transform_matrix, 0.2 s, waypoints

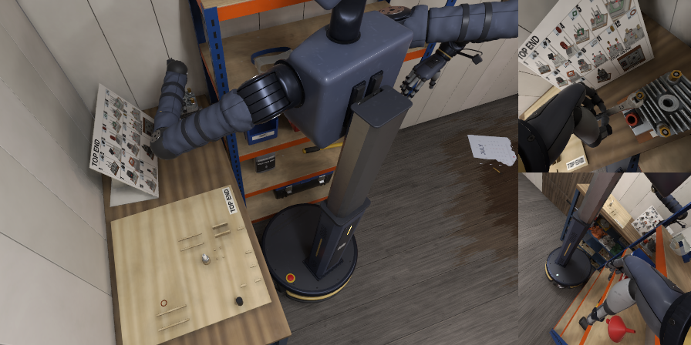R 16 -467 242, 0 0 -100, 13 99 0, 96, tips 15 -12 123, 21 106 124, 4 106 125, -13 107 122, -28 104 102. L 519 317 187, -10 -28 -95, -25 -92 30, 2, tips 17 -34 107, 18 -56 108, 6 -45 63, -10 -43 56, -22 -42 51. Base. Camera -416 558 1135, 47 -30 -83, -58 -81 -4
right matrix: -0.991 0.131 -0.001 0.016 0.131 0.991 0.003 -0.467 0.002 0.003 -1.000 0.242; gripper: 0.096; thumb: 0.015 -0.012 0.123; index: 0.021 0.106 0.124; middle: 0.004 0.106 0.125; ring: -0.013 0.107 0.122; little: -0.028 0.104 0.102
left matrix: 0.964 -0.248 -0.096 0.519 -0.266 -0.922 -0.282 0.317 -0.019 0.297 -0.955 0.187; gripper: 0.002; thumb: 0.017 -0.034 0.107; index: 0.018 -0.056 0.108; middle: 0.006 -0.045 0.063; ring: -0.010 -0.043 0.056; little: -0.022 -0.042 0.051
base: 0.000 0.000 0.000

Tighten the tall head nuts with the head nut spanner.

right matrix: -0.991 0.131 -0.002 0.017 0.131 0.991 0.004 -0.467 0.002 0.003 -1.000 0.242
left matrix: 0.965 -0.243 -0.098 0.522 -0.261 -0.924 -0.279 0.316 -0.023 0.295 -0.955 0.187; gripper: 0.000; thumb: 0.018 -0.040 0.102; index: 0.020 -0.051 0.105; ring: -0.010 -0.043 0.055; little: -0.021 -0.042 0.052
